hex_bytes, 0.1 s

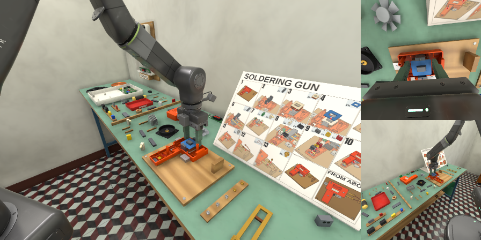R 26 349 503, 0 100 0, 60 0 -80, 56. Base. Camera 402, -3 47 88, 100 5 0

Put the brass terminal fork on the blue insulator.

80280978C8008008007EA800800800
